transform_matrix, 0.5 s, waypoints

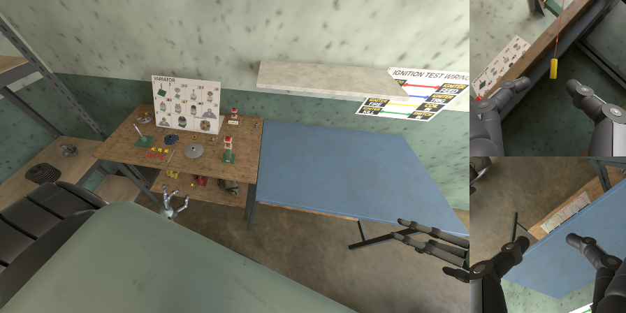R 349 -420 1051, 20 9 -98, 35 92 15, 46, tips 0 -32 145, 23 103 129, 0 31 147, -23 103 129. L 334 426 734, 91 -22 34, 15 -60 -78, 44, tips 0 32 145, 23 -102 129, 0 -29 147, -23 -99 133. Base. Head 23 52. Camera 121 29 1517, 57 24 -79, 39 -92 0
right matrix: -0.914 0.351 0.205 0.349 0.374 0.923 0.086 -0.420 -0.159 0.155 -0.975 1.051; gripper: 0.046; thumb: 0.000 -0.032 0.145; index: 0.023 0.103 0.129; middle: 0.000 0.031 0.147; ring: -0.023 0.103 0.129
left matrix: -0.379 0.152 0.913 0.334 -0.768 -0.602 -0.219 0.426 0.517 -0.784 0.345 0.734; gripper: 0.044; thumb: 0.000 0.032 0.145; index: 0.023 -0.102 0.129; middle: 0.000 -0.029 0.147; ring: -0.023 -0.099 0.133
base: 0.000 0.000 0.000
head: 0.401 0.908

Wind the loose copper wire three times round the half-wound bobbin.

right matrix: -0.914 0.351 0.204 0.349 0.374 0.923 0.086 -0.420 -0.158 0.155 -0.975 1.051; thumb: 0.000 -0.033 0.145
left matrix: -0.372 0.155 0.915 0.347 -0.771 -0.600 -0.211 0.422 0.516 -0.785 0.343 0.736; gripper: 0.038; thumb: 0.000 0.028 0.145; middle: 0.000 -0.025 0.147; ring: -0.023 -0.103 0.129
base: 0.000 0.000 -0.001
head: 0.399 0.908
